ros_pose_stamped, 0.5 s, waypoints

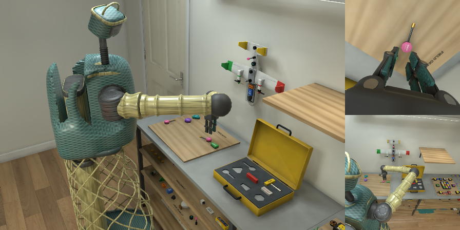R 673 57 113, 0 -1 -100, 79 61 0, 29. Base. Camera 81 -1703 1188, 17 87 -46, 98 -20 -2
pose: {position: {x: 0.6735, y: 0.0567, z: 0.1127}, orientation: {x: 0.439, y: 0.899, z: -0.003, w: 0.001}}
gripper: {position: 0.0293}
base: {forward: 0.0000, left: 0.0000, turn_left: 0.000}

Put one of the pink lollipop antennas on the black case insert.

pose: {position: {x: 0.6695, y: 0.0750, z: 0.0984}, orientation: {x: 0.436, y: 0.900, z: -0.002, w: 0.005}}
base: {forward: 0.0001, left: 0.0000, turn_left: 0.000}
